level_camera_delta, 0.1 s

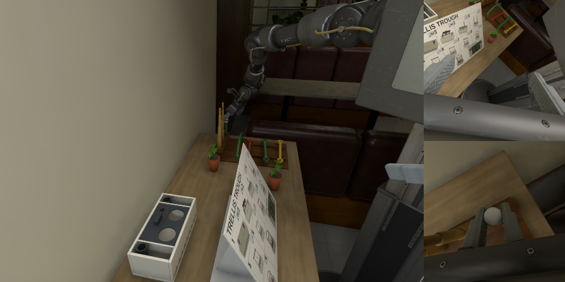R 78 543 1239, -51 81 30, 49 -1 87, 22. L 306 178 280, -11 54 83, 92 -25 29, 110. Camera 695, 0 49 87, 100 0 0

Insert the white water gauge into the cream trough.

R516500457500489500497 L500500500500500500500
